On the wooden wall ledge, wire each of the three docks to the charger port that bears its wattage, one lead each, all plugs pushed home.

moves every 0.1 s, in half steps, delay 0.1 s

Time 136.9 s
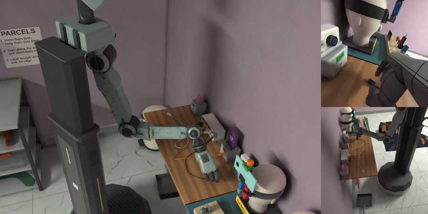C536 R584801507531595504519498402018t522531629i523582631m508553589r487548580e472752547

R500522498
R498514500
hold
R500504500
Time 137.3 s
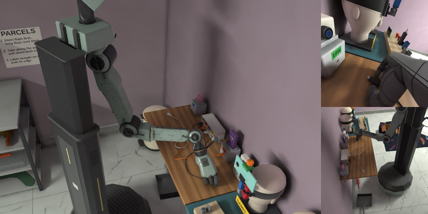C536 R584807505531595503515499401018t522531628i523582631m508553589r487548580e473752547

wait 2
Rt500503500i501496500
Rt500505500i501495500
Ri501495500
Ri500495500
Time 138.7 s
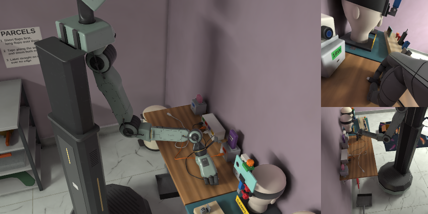C536 R584807505531595504515499401003t523538629i524569631m508553589r487548580e473752547

Rt501507497i502493495m500500496r500500496
Rt501508496i502492495
Rt501509497i502491496m500500496r500500496
Ri501491496m500500496r500500497
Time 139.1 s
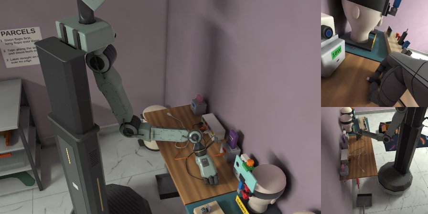C536 R584807505531595504515499401002t523539627i525568630m508553586r487548576e473752547

Rm500500496r500500497
Rm500500496r500501497
hold
R500494500m500500496r500501497
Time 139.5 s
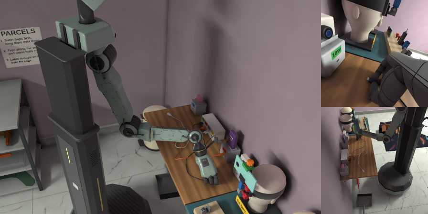C536 R584807505531595503515499401002t523539628i525567631m508553582r487549573e473752547

R500478500500498500500
R518462500498492498500t501506498i501494497m500501497r500501497
R546458499498484498500t501503499i501496498m500501498
R563470497498482500500r500501498
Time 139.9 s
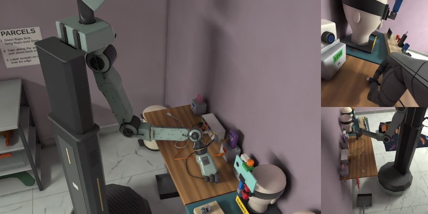C536 R585804505531595504517498401002t522539628i525567631m508553577r487550570e474752547

R563492495498484500500r500501499
R547504497500488498500t501505499i501495498
Rt501506498i501494497
R502500500i501493496
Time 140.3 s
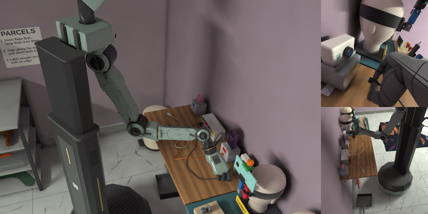C536 R599800505531595507530497405003t523539628i525568631m508554576r487551567e483748544

Ri501494497
Rt501503499i501496498
R512504503
R531510512498498502500
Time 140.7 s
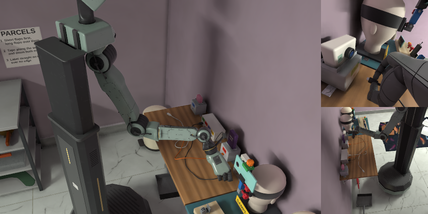C536 R599800505531595507530497405003t523539628i525567631m508554576r487551567e483748544

R541510515
R537506512500498502500t500504498
R523502509t501505498i501495497
hold
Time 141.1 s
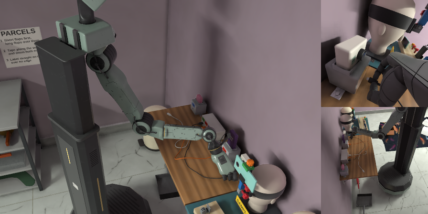C536 R607802507530595507532497405003t523539628i525567631m508554576r487551567e491745544

R500498500t501504499i500496498
hold
hold
R502500500
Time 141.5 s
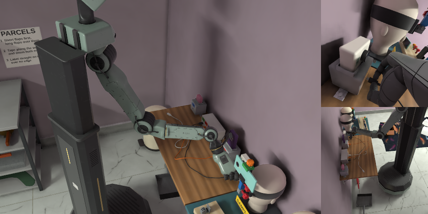C536 R608802508530595507532497405003t523539628i525567631m508554576r487551567e492744544

R504498500
R504498502
R504500502
R504500502
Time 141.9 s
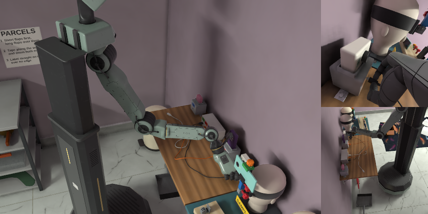C536 R608801508530595507532497405003t523538628i525567631m508554576r487551567e493744544

R504500502
R506500503t501505498i501495497
Rt501506498i501494497
Rt501507497i501493496
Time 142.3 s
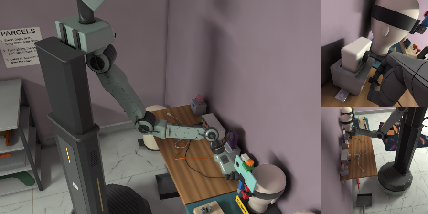C536 R609802508530595507532497405003t523539628i525567631m508554576r487551567e493743544

Rt502508497
Rt502509497i502492496
Ri502491495
hold
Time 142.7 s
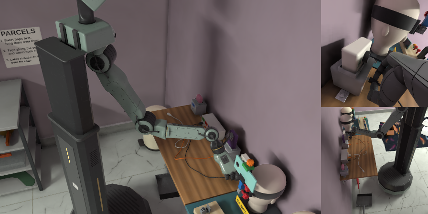C536 R609802508530595507531497405003t522539628i525567631m508554576r487551567e493743544

R502498500
R500498500
R498500502
R500500502
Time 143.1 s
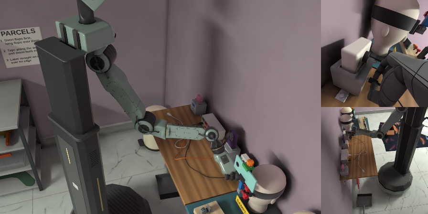C536 R609801508530595507532497405002t523539628i525567631m508554576r487551567e493743544

R502500502t501506498i501494497
R504498502t501503499i500496498
R506498503t501504498i500495497
Rt501505498i501494497
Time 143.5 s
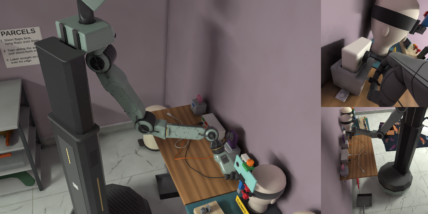C536 R609801508530595507532497405003t523539628i525568631m508554576r487551567e493743544

R506500503t501507497i501493496
Rt502508497i502492496
hold
Rt502509497i502491495
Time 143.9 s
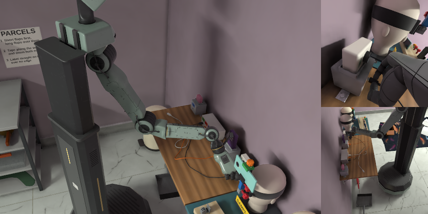C536 R609801508530595507531497405003t523539628i525568631m508554576r487551567e493743544

hold
Rt502510496i501489494
R504498502500508500500t503516493i503484490
R504498502500518500500t503518491i504483489
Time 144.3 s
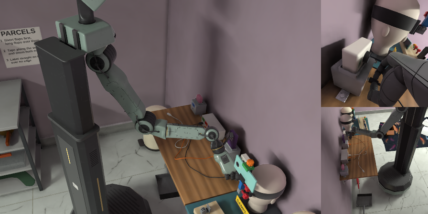C536 R609801508530595507532497405002t523539628i524568631m508554576r487551567e493743544

R504500504500520500500t503519491i504482489
R505500505500514500500
R508498503498508500500t504519491
R510498503
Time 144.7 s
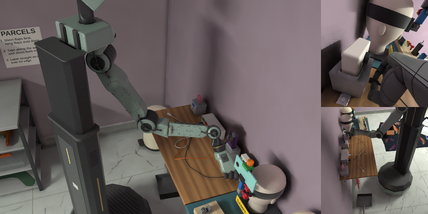C536 R609801509531595504520497402002t522540628i524568631m508554576r487551567e496742546

R512500503500500500500
R513498506
R513498506
R515498506
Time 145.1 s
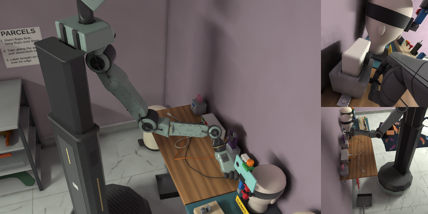C536 R609801508530595503518497402002t521540628i524568631m508554576r487551567e497741546

hold
R515498508
R517498508
hold
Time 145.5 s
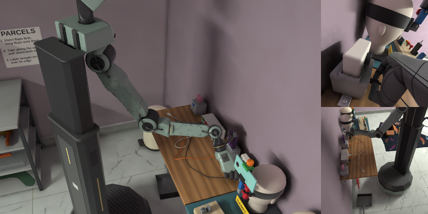C536 R610801509531595503518497402002t520540628i524568631m508554576r487551567e498741546

R517498508
R517498508
Rt505518492i504481488
R517500506
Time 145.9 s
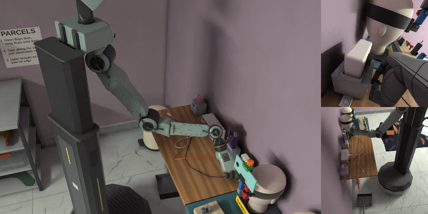C536 R610801509531595503518497402002t520540628i524568631m508554576r487551567e498740546

hold
hold
R511500509
R511500513
